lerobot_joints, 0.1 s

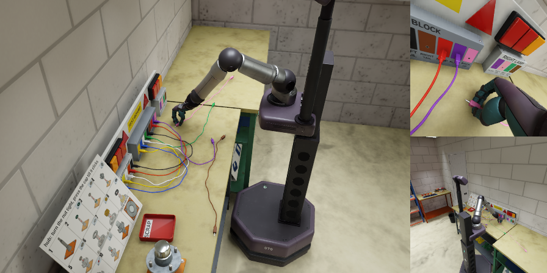R joints -40 60 -37 105 143 10 -87, 587 56 876, 4 9 -99, 89 -45 0, 7, tips 15 36 124, 23 58 125, 7 58 125, -10 43 56, -22 42 51. Torso joints 768. Base. Camera 54 1603 2070, 19 -76 -62, -97 -24 0
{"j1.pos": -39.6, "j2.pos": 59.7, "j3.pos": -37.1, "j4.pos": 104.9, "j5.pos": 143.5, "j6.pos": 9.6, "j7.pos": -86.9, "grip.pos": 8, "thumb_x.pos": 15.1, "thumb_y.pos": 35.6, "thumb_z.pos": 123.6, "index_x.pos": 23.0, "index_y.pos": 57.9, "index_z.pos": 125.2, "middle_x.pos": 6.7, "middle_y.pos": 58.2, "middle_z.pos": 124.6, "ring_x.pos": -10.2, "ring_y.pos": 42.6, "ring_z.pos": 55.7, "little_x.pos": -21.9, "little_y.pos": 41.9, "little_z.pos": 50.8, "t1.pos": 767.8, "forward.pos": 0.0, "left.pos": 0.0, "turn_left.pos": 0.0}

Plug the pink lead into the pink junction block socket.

{"j1.pos": -41.2, "j2.pos": 56.2, "j3.pos": -37.3, "j4.pos": 106.3, "j5.pos": 146.4, "j6.pos": 4.9, "j7.pos": -83.0, "grip.pos": 0, "thumb_x.pos": 17.1, "thumb_y.pos": 56.7, "thumb_z.pos": 115.1, "index_x.pos": 21.2, "index_y.pos": 46.8, "index_z.pos": 121.1, "middle_x.pos": 6.0, "middle_y.pos": 48.7, "middle_z.pos": 120.5, "ring_x.pos": -10.2, "ring_y.pos": 43.0, "ring_z.pos": 55.3, "little_x.pos": -21.2, "little_y.pos": 41.1, "little_z.pos": 51.5, "t1.pos": 767.8, "forward.pos": 0.0, "left.pos": -0.1, "turn_left.pos": 0.0}
